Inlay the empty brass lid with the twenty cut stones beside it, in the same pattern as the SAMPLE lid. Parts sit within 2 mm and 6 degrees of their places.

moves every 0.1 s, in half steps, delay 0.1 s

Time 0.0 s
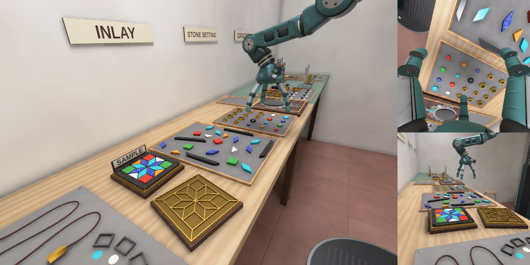C524 R566557436500600500422500562148t500416653i573542653m427542653e598474406

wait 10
R500500502500498500500
R497502510502492504500
R492506523507480509500
R489508537511466513500
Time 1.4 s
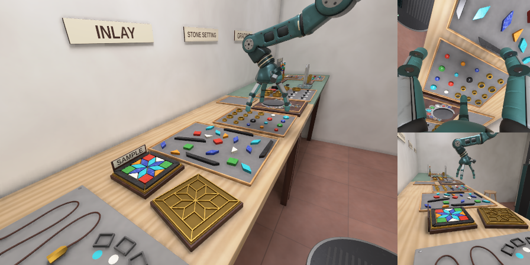C524 R566557438498600501419498559148t500416653i573542653m427542653e597473406

R489508549515452515500
R487504557519440514500
R492502561521432510500
R497496558520428502500
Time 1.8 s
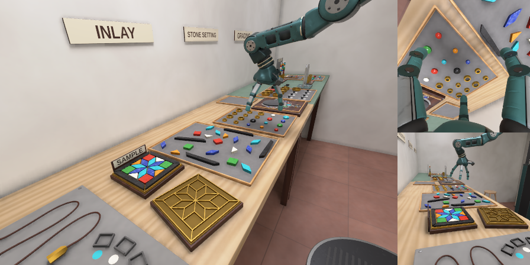C524 R563558448486599509405484525148t500416653i573542653m427542653e600477405

R503492556520428496500
R507490552517434490500
R510490543515444487500
R511488533513456487500
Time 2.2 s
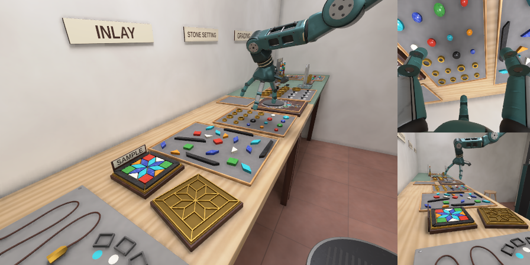C524 R564557460484598514404488476148t500416653i573542653m427542653e602481404

R510492519509472491500
R505496508504488496500
hold
hold
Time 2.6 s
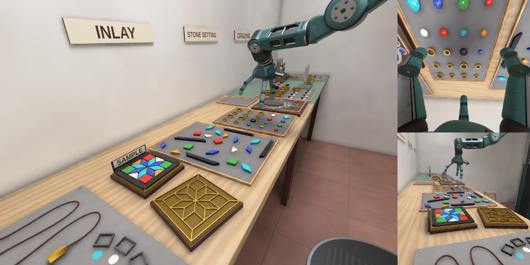C524 R565555463487598516409495459148t500416653i573542653m427542653e604483403

hold
B501500501
B503500508
B508500520
B513500535
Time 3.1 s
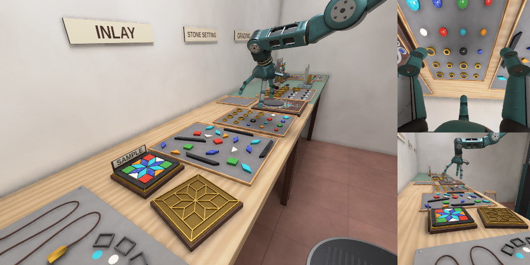C524 R564555463487598516409494458148t500416653i573542653m427542653e603482403

R494502501 B518501547
B522501558
R494500499 B526502566
B528502573
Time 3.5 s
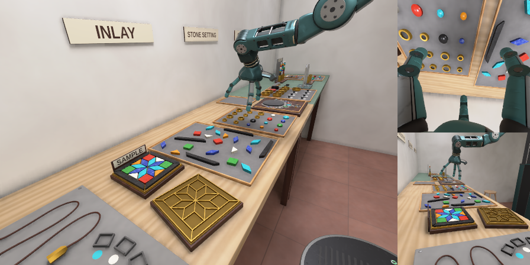C524 R545555453485598514415494448148t500416653i573542653m427542653e590482398

R500500496 B530502577
B531502579
B532502580
B531502579
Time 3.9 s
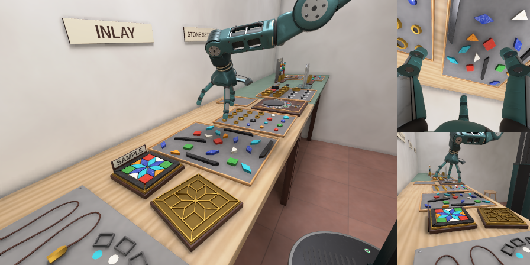C524 R514555431482598510428494431148t500416653i573542653m427542653e571482387

B529502575
B526502569
R502498500 B523502560
B519501548
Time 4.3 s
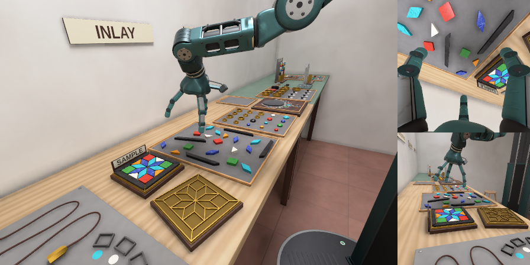C524 R489555402481598506445495417148t500416653i573542653m427542653e554482372

R502498502 B515501536
B510501525
R502500504 B505501512
R502498504 B507501496
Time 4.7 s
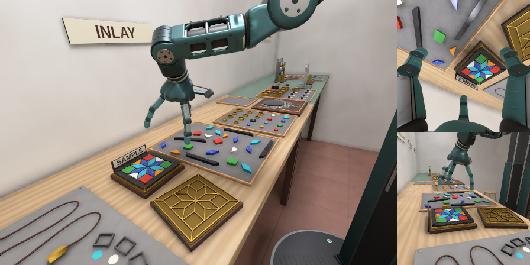C524 R478555385480598504455495411148t500416653i573542653m427542653e546482363

R504498504 B519500479
B535499462
R492506505 B549498447
B557497440
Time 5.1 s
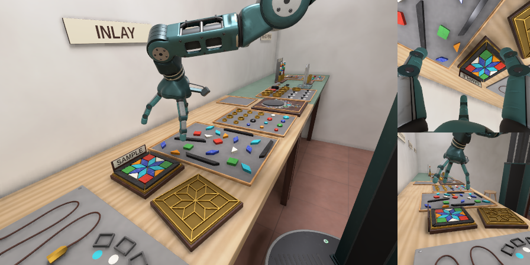C524 R474554392479598505451494413148t500416653i573542653m427542653e539482367

B560497437
R498502502500500500500 B556497441
R506496501 B547498449
B534499462
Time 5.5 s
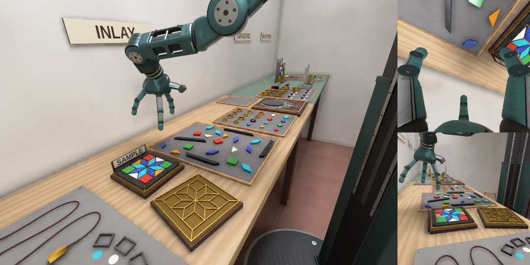C524 R456556420482598508437495422148t500416653i573542653m427542653e519483383

R506494497 B517499480
hold
R503496492
hold
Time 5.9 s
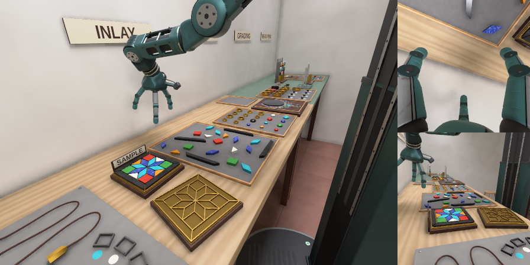C524 R452556433482598509432495427148t500416653i573542653m427542653e511482392

R502498498
hold
hold
hold
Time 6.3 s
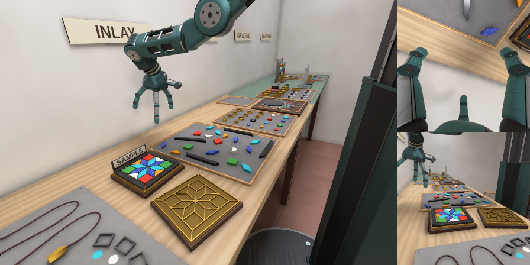C524 R453555432482598510432495427148t500416653i573542653m427542653e512483391

hold
hold
hold
R500502500t500504500i497498500m503498500
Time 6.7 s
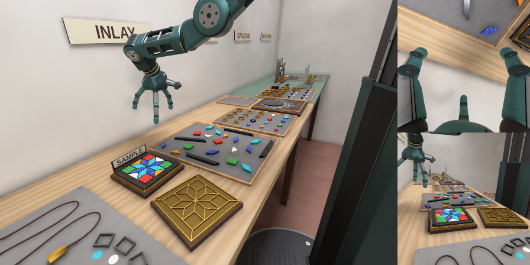C524 R453555432482598510432495427148t500416653i573542653m427542653e512483391

R502502502t500509500i492495500m508495500
R510502501500502500500t500512500i490494500m510494500
R518502500498504500500t500510500i491495500m509495500
R528506499498506498500t500507500i491495500m509495500
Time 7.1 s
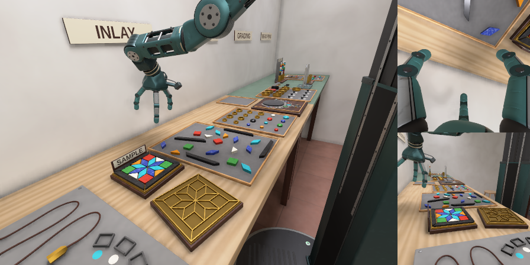C524 R453555432482598510432495427134t500424653i565538653m435538653e513484391

R534508503498506498500t500505500i491495500m509495500
R545510504498508498500t500505500i491495500m509495500
R551512503496510498500t500506500i491495500m509495500
R560514502496512496500t500507500i490494500m510494500
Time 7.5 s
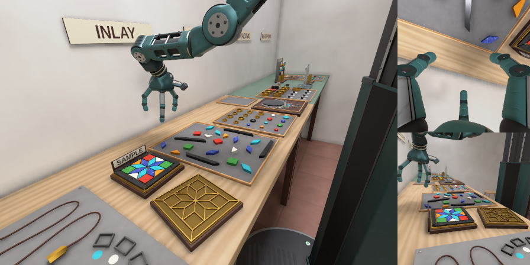C524 R460557432483598509428494430113t500433653i555532653m445532653e518489390

R565514504496514496500t500508500i490494500m510494500
R571516503496516496500t500508500i490494500m510494500
R571516505496516496500t500508499i490494496m510494496
R573518503496516496500t500508499i490494491m510494491
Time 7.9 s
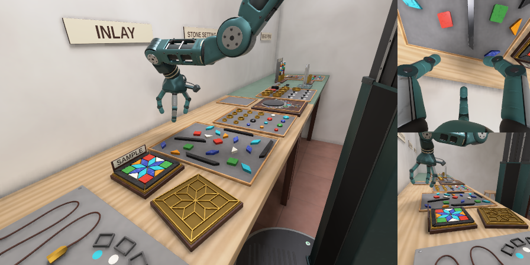C524 R474560433486599507422493438089t500442653i543525653m457525653e527496390

R573518505496518496500t500508500i490494488m510494488
R575518505496520496500t500511498i490494487m511494487
R573516505496520496500t500512493i490494492m510494492
R575514503496520496500t500512490i492495496m508495496
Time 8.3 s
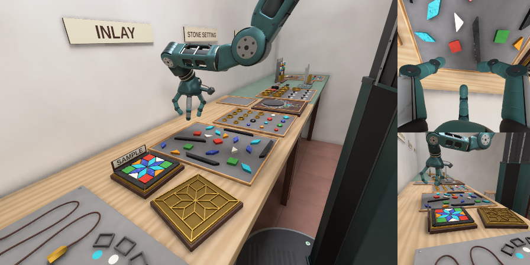C524 R489563434489599506414493449061t500452652i530517641m470517641e537502388

R575512503498520496500t500512487i498499499m502499499
R575510503500522500500t500511490i497498499m503498499
R575510503502524502500t500509494
R575508503502524502500t500505499i499500500m501500500
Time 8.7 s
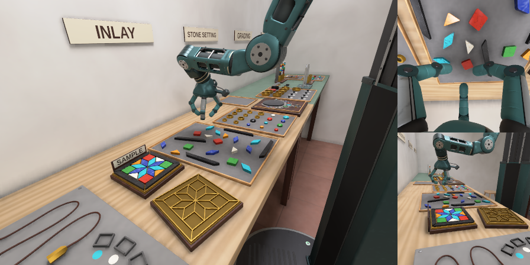C524 R504566435491599506408494462041t500469638i524514637m477513637e547506386

R575506505504524502500t500499502i493496496m507496496
R573504505504526504500t500494502i499500500m501500500
R571506503504526504500t500501499
R566506502506524501500t500504498
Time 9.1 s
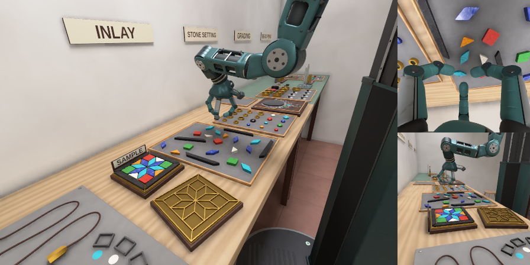C524 R520567436490599510403492479032t500471638i519511635m481511635e557509382

R562506502506524501500m498501501
R555508503502522500500
R549514504498520498500
R538520502495516494500
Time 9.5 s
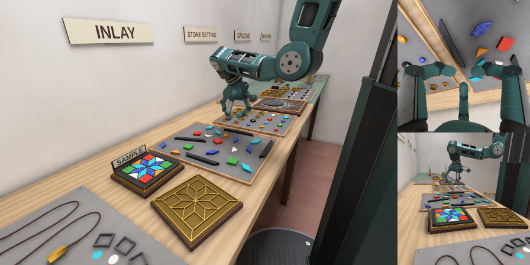C524 R533569437490598514401491495033t500474636i521512636m479512636e564511377

R530526501493514495500
R518530502489510493500
R512532503489506493500
R504532504489502495500
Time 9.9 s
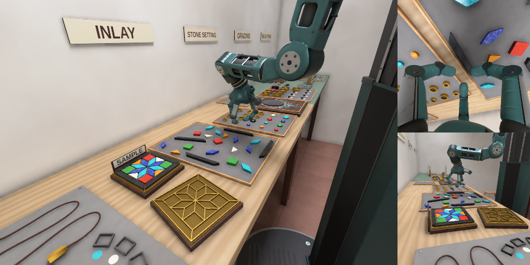C524 R539574437495599510400494506033t500475636i521512636m478512637e564511379

R502532502487500495500
R500526502489500495500
R500518500491500495500
hold
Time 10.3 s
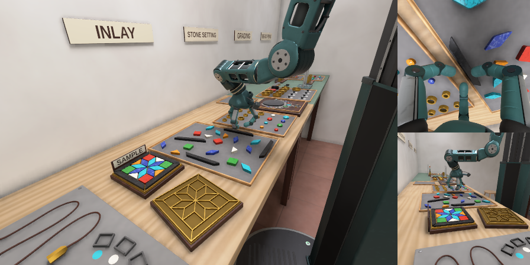C524 R540580437499600502400499507033t500475636i521512636m478512637e561509384

hold
hold
hold
hold
R500514500
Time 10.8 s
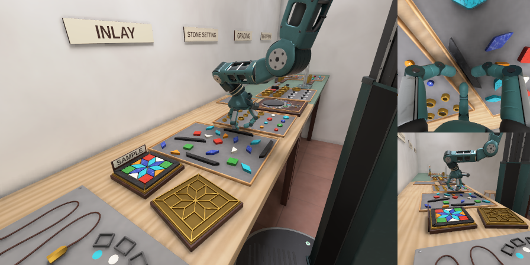C524 R540581437500600500400500507033t500475636i521512636m478512637e560509385

R500524498
R498522498
R498512498
R495506492
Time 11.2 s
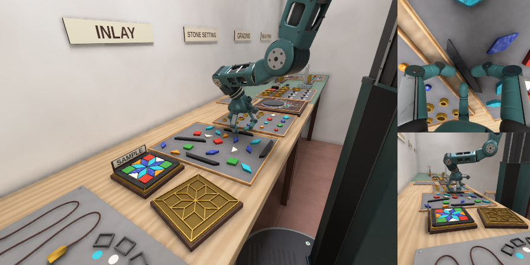C524 R540585437500600500400500507033t500475636i521512636m478512637e559509386

R491502485
R488502479
R486502479
R486500481
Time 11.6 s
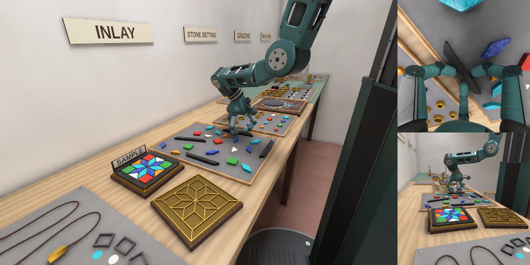C524 R538585434500600500400500507033t500475636i521512636m478512636e559509385

R486500483
R493500489
hold
R502500504
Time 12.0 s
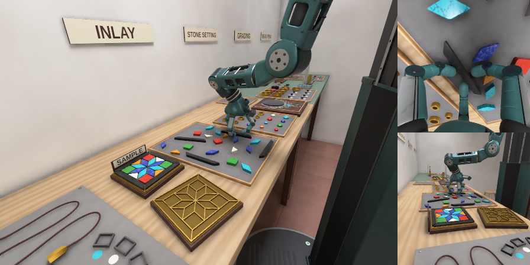C524 R536585431500600500400500507033t500475636i521512636m478512637e559509383

R505500508
hold
hold
hold
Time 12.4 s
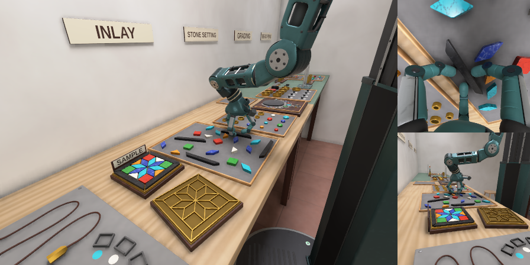C524 R537585432500600500400500507033t500475636i521512636m478512637e559509384

R500504502t500502500i498499500m503499500
R500506502t500505500i496498500m504497500
R500506500
R500502500t500504500i496498500m504497500
Rt500503500i496498500m504497500
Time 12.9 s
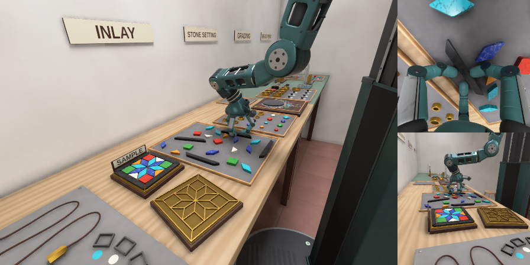C524 R537586432500600500400500507026t500479636i518511636m482511637e559509384

Rt500503500i496498500m504497500
Rt500504500i500500499m501500500
Rt500504500i500500499
Rt500504500
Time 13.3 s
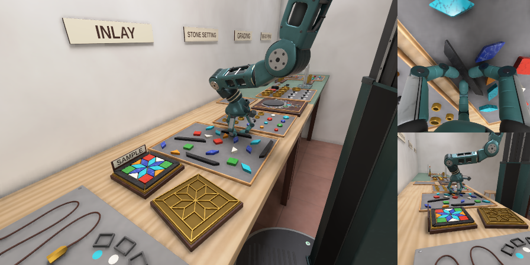C524 R537586432500600500400500507020t500482637i517510637m485509637e559509384

Rt500504500
Rt500500499i497498498m503498498
Rt500502497i494497496m506497496
Rt500502497i492496496m507496496
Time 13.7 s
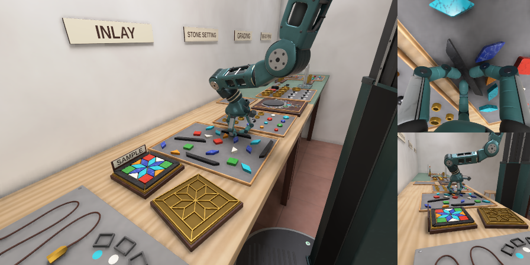C524 R537586432500600500400500507019t500485637i518510637m485509637e559509384

R500498500m505497497
R500494500500500502500
R500488500504498504500
R500484498509500505500t500503498
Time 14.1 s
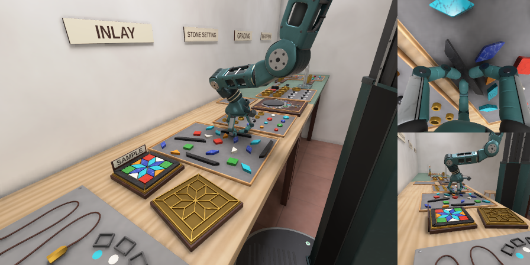C524 R537586432500600500400500507017t500485635i517510636m487508636e559509384

R495478494513500507500
R485470493517502510500
R466462485520502516500
R446456477520502520500
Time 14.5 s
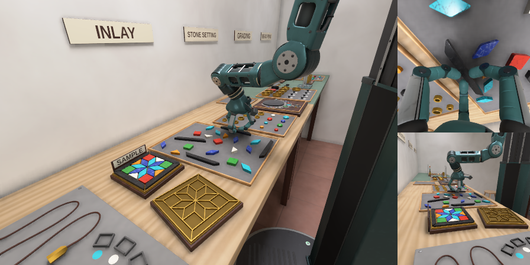C524 R535581432495599509400494507017t500485635i517510636m487508636e563511378

R431456466516502523500
R422460461510504525500
R421470453504504526500
R423476449502502526500
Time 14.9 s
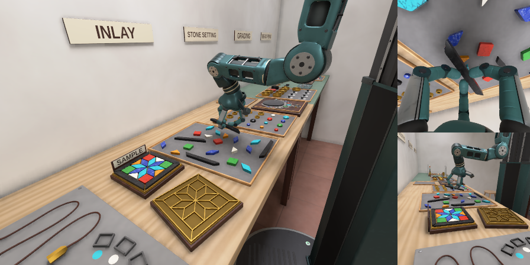C524 R522572426480596521403478508017t500485635i517510636m487508636e567511372

R426486443496502524500
R428492438492500521500
R429494432488500519500
R433496428486500517500
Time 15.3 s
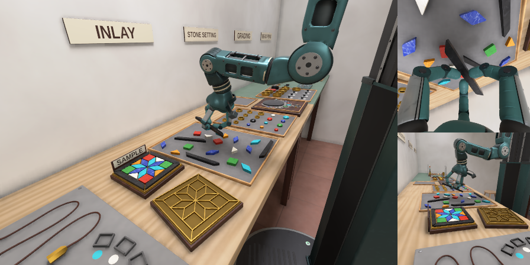C524 R506569414465591521408462510017t500485635i517510636m487508636e567512371

R438498421483500514500
R442500417481500510500i493495496m504499498
R448500412481500508500
R451500410480500506500
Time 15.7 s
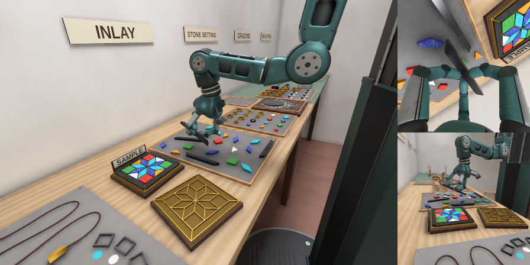C524 R493568398456589511412455514017t500485635i517510636m487508636e564511371

R459502405480500504500t500502499i493495496m504499498
R463502401478500500500i493495496m504499498
R468506398479500494500i493495496m504499498
R474508396481500490500i493495495m504499498
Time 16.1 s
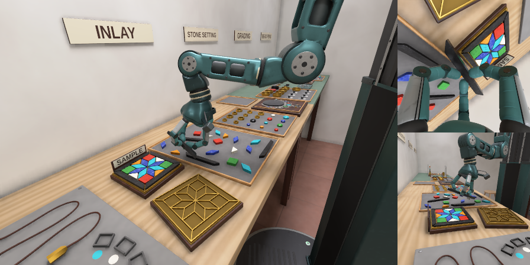C524 R484569378454589499413455521017t500485636i517510636m487508636e560511370

R480510391483502486500i493495495m504499498
R488510389484502481500i493495495m504499498
R496512388488502479500i493495495m504499498
R502514387490502477500i493494495m504499498
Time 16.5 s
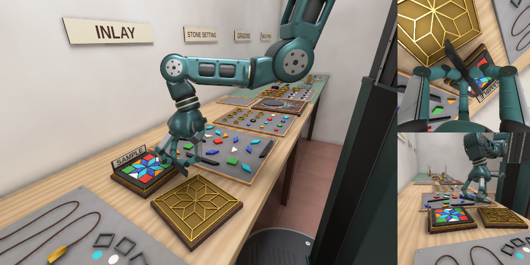C524 R480571355463592489410467527017t500485636i517510636m487508636e551509368

R508520389494504476500i493494495m504499498
R510526397500504474500i493494495m504499498
R513530420504504474500i493494495m504500498
R509526447504502478500i493494495m504500498
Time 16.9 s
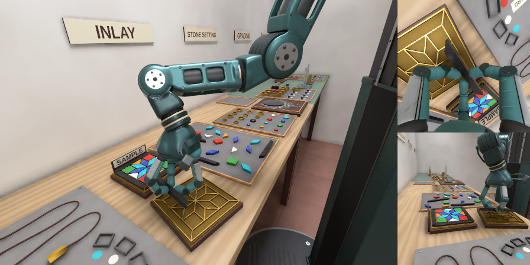C524 R481575332479597487406484531017t500485636i517510636m487508636e540505361

R506520473505500486500i493494495m504500498
R501512492503500492500i493494495m504500498
R500506502i493494495m504500498
R500502504500500498500i494494495m504500498
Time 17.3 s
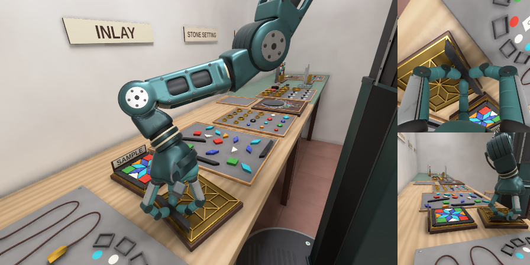C524 R483580325491599491405494531017t500485636i517510636m487508636e531500355

R500500502i494494495m504500498
Ri494494495m504500498
Ri494494495m504500498
Ri494494495m504500498
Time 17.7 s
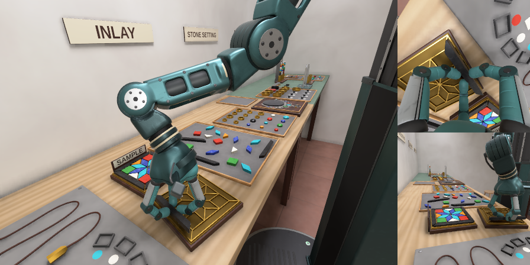C524 R483580325491599491405495531017t500485636i517510636m487508636e531500355

Ri494494495m504500498
Ri494494495m504500498
R500500500i494494495m504500498
R500506500502502502500i494494495m504500498
R500514500506502503500i494494495m504500498
R502512500i494493495m504500498
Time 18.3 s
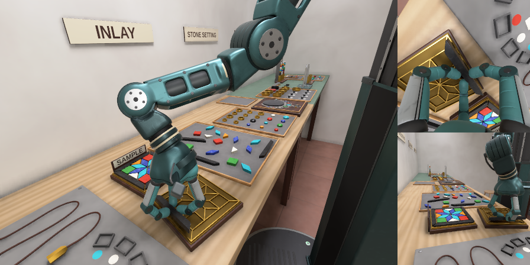C524 R483580325491599491405494532017t500485636i517510636m487508636e531500355

R500506500502500502500i494493495m504501498
R500500502i494493495m504501498
R502500502i494493495m504501498
R500500502507500493500i494493496m504501499
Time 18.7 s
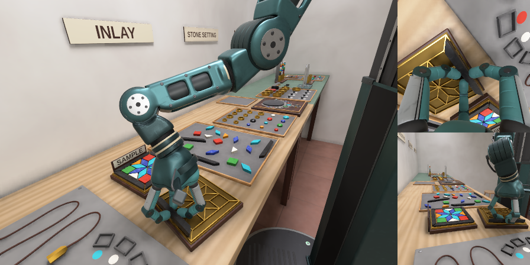C524 R483582326490599494406492532017t500485636i517510636m487508636e531500355

R500502500513500487500i494493496m504501499
R496500496513500485500i494493496m504501499
R498502498511500487500i494493495m504501498
Ri494493495m504501498
